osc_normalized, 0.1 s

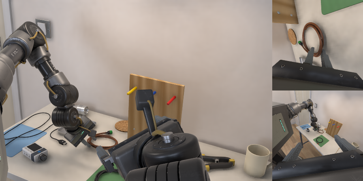R 395 -86 451, -7 94 -34, 92 20 35, 110. L 385 573 30, 46 42 -79, -71 -36 -61, 24. Camera 269 -623 791, 22 89 -41, 97 -22 4

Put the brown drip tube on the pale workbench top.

[0.000, 0.000, 0.000, 0.000, 0.000, 0.000, -1.00, -0.013, -0.011, 0.053, 0.000, 0.000, 0.000, 0.57]
